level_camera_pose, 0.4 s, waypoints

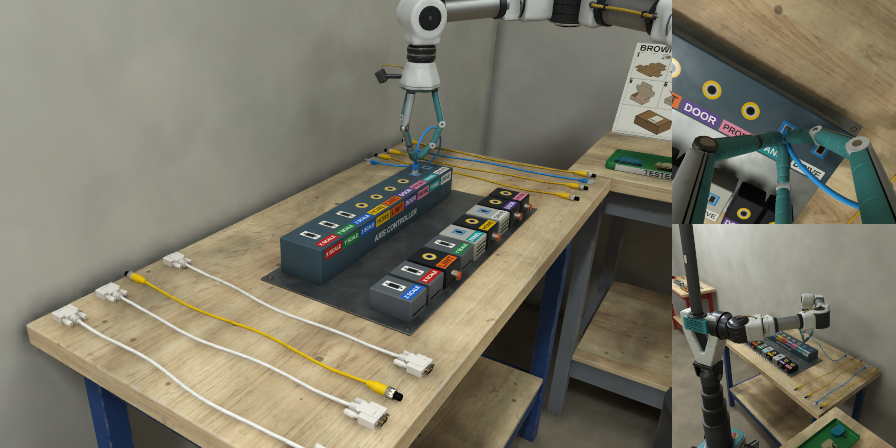R 176 410 1283, 0 100 0, 57 0 82, 5, tips 0 -8 199, 8 4 199, -8 4 199. Base. Camera 532, 0 41 91, 100 0 0
R544602571500600500557500582005t500500500i500500500m500500500 B500500500

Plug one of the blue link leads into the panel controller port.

R544605570500600500557500582006t500499501i500501501m500501500
